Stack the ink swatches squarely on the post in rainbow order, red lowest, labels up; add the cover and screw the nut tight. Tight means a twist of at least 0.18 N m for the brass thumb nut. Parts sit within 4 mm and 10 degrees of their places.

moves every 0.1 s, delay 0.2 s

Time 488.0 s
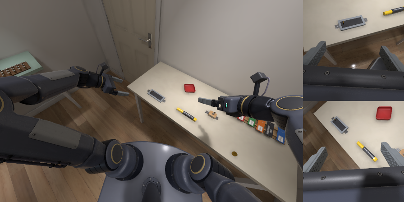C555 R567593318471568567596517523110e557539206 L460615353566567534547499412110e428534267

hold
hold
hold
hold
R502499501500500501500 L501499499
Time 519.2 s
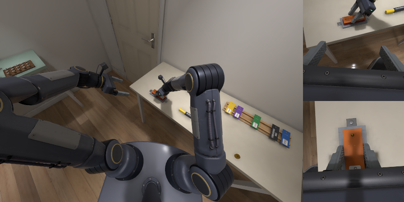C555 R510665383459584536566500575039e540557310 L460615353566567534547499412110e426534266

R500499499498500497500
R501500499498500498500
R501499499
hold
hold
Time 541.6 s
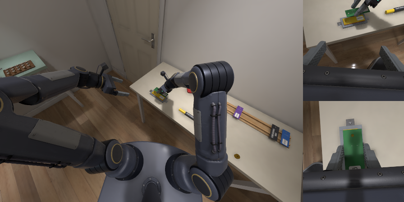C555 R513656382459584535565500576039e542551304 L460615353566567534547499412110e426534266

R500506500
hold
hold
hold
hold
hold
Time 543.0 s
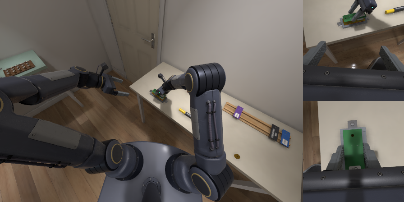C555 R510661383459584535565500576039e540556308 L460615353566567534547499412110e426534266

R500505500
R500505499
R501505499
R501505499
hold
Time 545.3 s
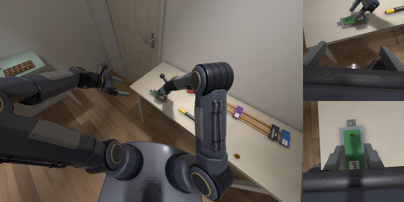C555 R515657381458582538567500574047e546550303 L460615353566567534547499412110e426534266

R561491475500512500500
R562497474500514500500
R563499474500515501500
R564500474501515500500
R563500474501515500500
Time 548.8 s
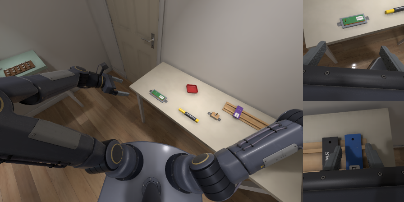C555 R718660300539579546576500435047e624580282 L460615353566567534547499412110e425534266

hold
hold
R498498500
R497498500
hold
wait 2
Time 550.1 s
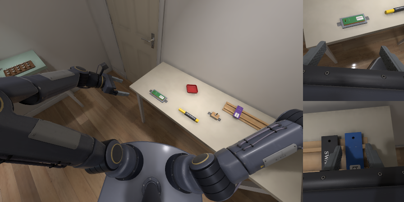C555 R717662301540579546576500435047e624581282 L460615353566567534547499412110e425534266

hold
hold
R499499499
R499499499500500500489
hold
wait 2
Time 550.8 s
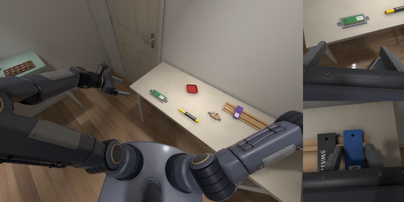C555 R717666301540579546576500435047e625583282 L460615353566567534547499412110e425534266

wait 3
R499499499500500500496
hold
hold
R499493500
R497487500
R492478502
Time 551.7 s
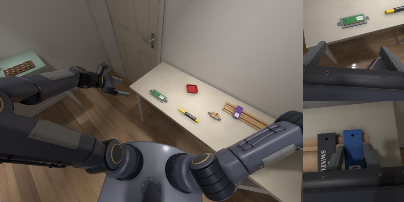C555 R717666301539579546576500435039e625583282 L460615353566567534547499412110e425534266

R485471506500499500500
R470470513500497500500
R455474519500494500500e470460507
R444482523500491500500e467460505
R438491526500488501500e469464501
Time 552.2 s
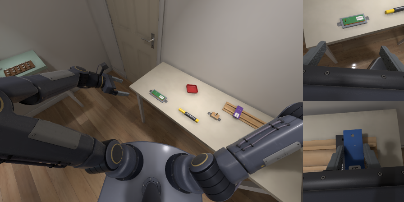C555 R708654305539579548578500437039e619572283 L460615353566567534547499412110e425534266

R437497527500486501500e472469497
R437499527499484501500
R436499527499484500500
R436499526500484500500
R434500527500484501500
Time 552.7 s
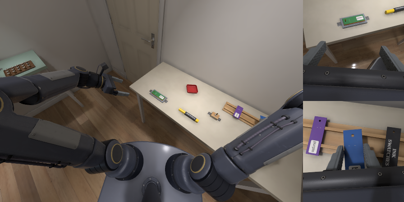C555 R676651318526580555590500457039e603553283 L460615353566567534547499412110e426534266

R437500526499484501500
R438499526499484500500
R436499526500484500500
R437499525500485501500e484491497
R437500526500485501500
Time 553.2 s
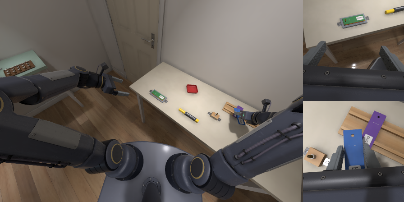C555 R638651333508580559599499488039e591542276 L460615353566567534547499412110e426534266

R436500526500484500500
R437499525500484500500
R436499525499484500500
R438499524499485500500
R437499525500485500500
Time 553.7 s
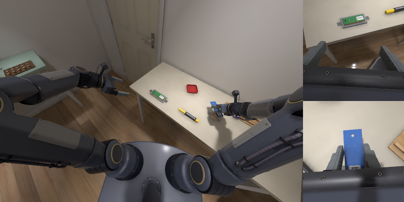C555 R608651346492581559599500514039e585539276 L460615353566567534547499412110e426534266

R436500525500484501500
R437500525500484501500
R438499524500485500500
R438498524500485500500e473504521
R436499524500484500500
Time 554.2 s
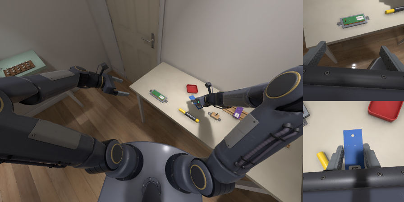C555 R571651360475581553590500544039e575540284 L460615353566567534547499412110e426534266

R437499524500484500500
R438499524500485500500
R437499524500486500500
R438501524500487500500
R442505523500490500500
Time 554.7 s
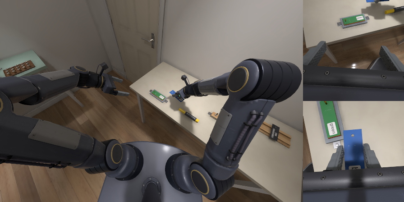C555 R537651373462582543574500567039e558544296 L460615353566567534547499412110e426534266

R446509521500493500500
R458515517501496501500
R472518511501498501500
R486517506
R495512502
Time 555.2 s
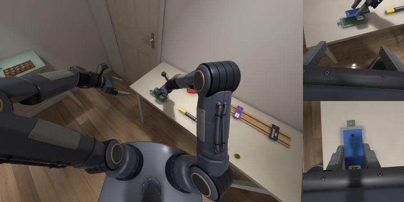C555 R513656382457582538566500575039e545551304 L460615353566567534547499412110e426534266

R500506500
hold
hold
hold
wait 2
R502500499
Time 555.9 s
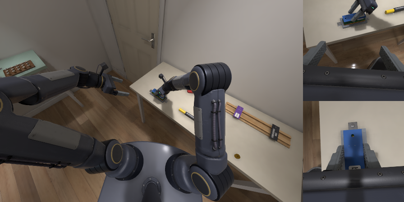C555 R510661383456582538566500575039e544555308 L460615353566567534547499412110e426534266

hold
R502499498
hold
R501499499
hold
R500501499
R499502499
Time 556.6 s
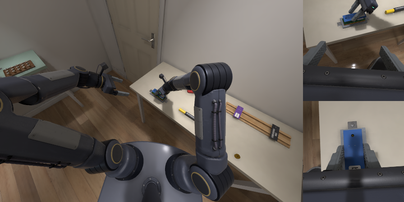C555 R511661383456582538566500575039e544555308 L460615353566567534547499412110e426534266

R499503500
R500504500
R501505499
R501506499
R501505499
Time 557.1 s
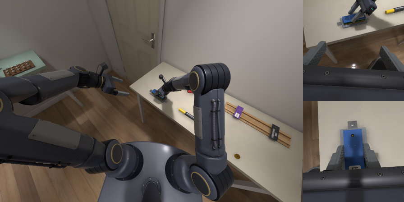C555 R510663383456582538566500576039e544556309 L460615353566567534547499412110e426534266

hold
hold
hold
R500500499501499501500
R501501499501499501510
R501501499501500501508
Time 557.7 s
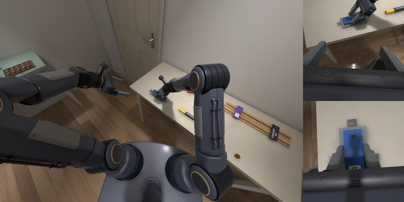C555 R510665383456582538565500576039e546557311 L460615353566567534547499412110e426534266

hold
hold
R501499499
hold
hold
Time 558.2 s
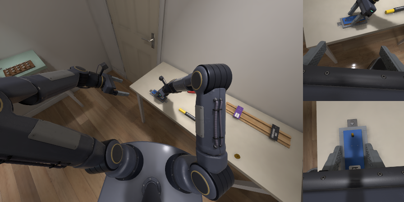C555 R510665383455581539565500576047e547558311 L460615353566567534547499412110e426534266

hold
R501494499
R503488498
R509478496500501500500
R519472494500503500500
R535472491500507500500e508479479
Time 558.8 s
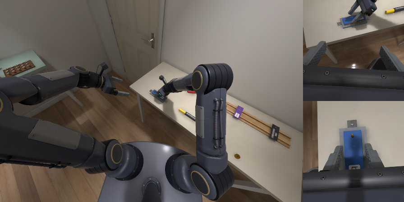C555 R511663383455581539565500576047e547556310 L460615353566567534547499412110e426534266

R550477488500512500500
R561485485500517500500
R566494484500520500500
R570498483499522499500
R568499483499522499500
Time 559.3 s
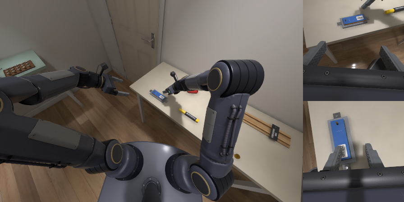C555 R535651378464580547580500561047e558544297 L460615353566567534547499412110e426534266

R567500483500522500500
R570500483500523500500
R569500482499523500500
R569499482499523500500
R570500481500523499500
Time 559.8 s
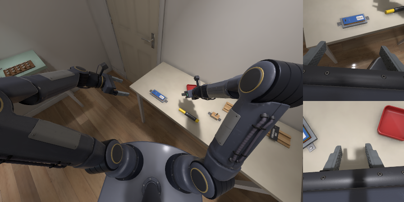C555 R568651371484581556596500527047e569541290 L460615353566567534547499412110e426534266

R570500481500523499500
R570500481499522500500e505502502
R567499482499522500500e501504508
R569499481499523500500e503506510
R570500480500523500500e504509513
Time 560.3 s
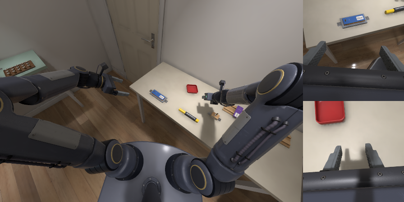C555 R604651362508582557599500486047e576541287 L460615353566567534547499412110e426534266

R569500480500522499500
R566500480500521499500
R565503480500519500500
R559507483500515500500
R547513486500509500500
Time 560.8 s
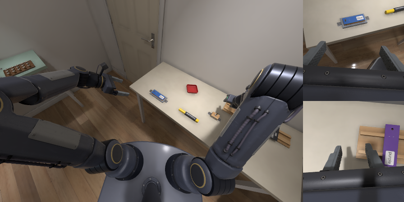C555 R641651352530582549585500448047e578546294 L460615353566567534547499412110e426534266

R535517489500505500500
R519516493
R508512497500501499500
hold
hold
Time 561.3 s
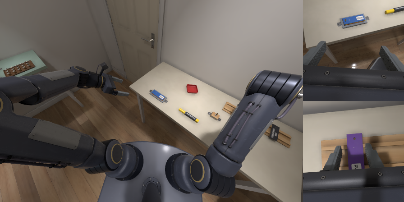C555 R664659346537582543576501435047e589557301 L460615353566567534547499412110e425534266

R499499499
hold
R500500499
R500502499
R499506499
R499510499
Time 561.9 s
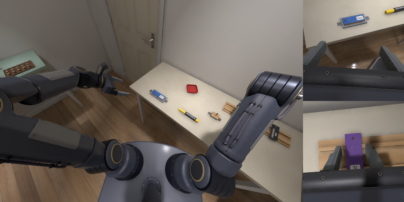C555 R664660346537582543576500434047e589557301 L460615353566567534547499412110e426534266

R499513499
R500511499
R499508499
hold
hold
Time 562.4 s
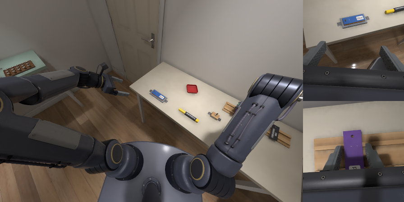C555 R664665346537582543576500435047e593560301 L460615353566567534547499412110e426534266

hold
R500499500500500500489
hold
hold
hold
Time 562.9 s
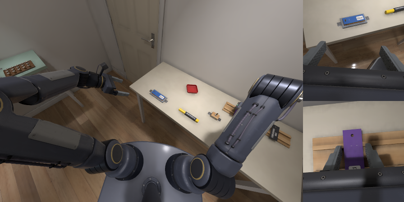C555 R664666346537582543576500434047e593560301 L460615353566567534547499412110e426534266

hold
hold
R499499499500500500496
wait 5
R499499499
hold
hold
hold
R499494499
R497487500
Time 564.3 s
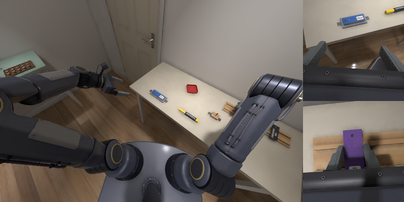C555 R664666346537582543576500435039e593560301 L460615353566567534547499412110e426534266

R491478502500499500500
R482471504500497500500
R466471508500493500500
R451476513500488500500
R440485516500483501500e477478485
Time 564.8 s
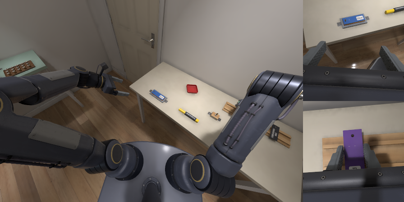C555 R660658347536582544577500436039e587555300 L460615353566567534547499412110e426534266

R435493517499480501500e482483486
R431497519499478500500e487486486
R431499518500478500500e490489488
R431500518500477501500e490492492
R432500517499477501500e489495496
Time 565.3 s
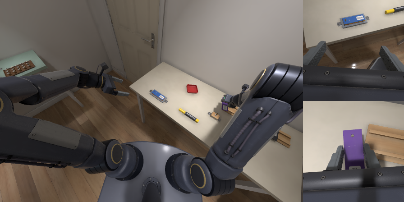C555 R625651357519583553594499467039e575543290 L460615353566567534547499412110e426534266

R430499518499477501500
R431499517500478500500
R432500516499478500500
R430500516499477500500
R432499516500478501500
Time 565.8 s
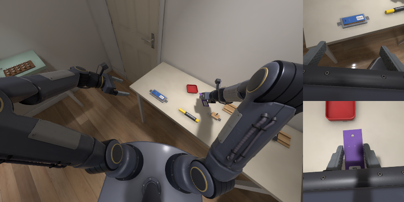C555 R588651366496583555600499508039e568541289 L460615353566567534547499412110e426534266

R432499516500478501500
R431499516500478500500
R431499516499478500500
R431499516499477500500
R434501515500478500500
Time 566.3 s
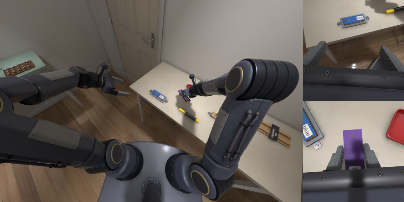C555 R555651373477584549590500543039e559542294 L460615353566567534547499412110e426534266

R437504514500482500500e471515517
R442508513500486500500e470517517
R453515510500491501500e477518516
R468519507501495501500
R483517504
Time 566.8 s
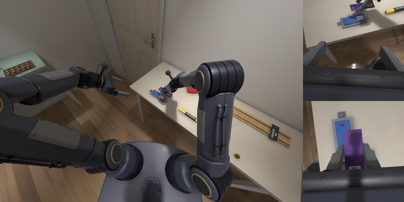C555 R517654381461585535567500574039e541552304 L460615353566567534547499412110e426534266

R494513501
R500506499
hold
hold
hold
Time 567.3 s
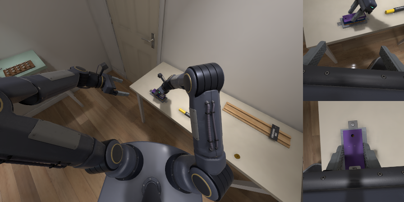C555 R510661383459584535565500576039e539555308 L460615353566567534547499412110e426534266

hold
hold
hold
R502499499
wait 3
R499501500
R499503500
R499505500
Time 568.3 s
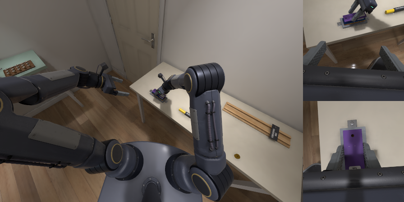C555 R511661383460585535565500576039e539556308 L460615353566567534547499412110e426534266

R500505499
R500505499
R501505499
R501503499
hold
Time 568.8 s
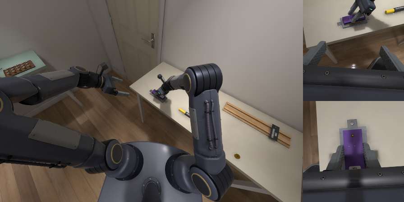C555 R510664383460585535565500576039e539557309 L460615353566567534547499412110e426534266

hold
hold
R501500499
R501500499501500501510
R501500499501500501508
hold
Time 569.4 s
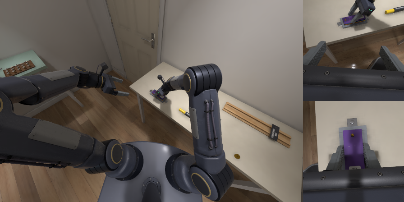C555 R510665383459584535565500576039e540558310 L460615353566567534547499412110e426534266

hold
hold
hold
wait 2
R501494499
R502488498
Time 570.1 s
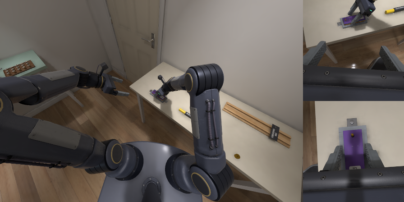C555 R510665383459584536565500576047e541558310 L460615353566567534547499412110e426534266

R508479495501501500500
R518473492501502501500
R533473487500504501500
R546478482500506500500
R556487478500510500500
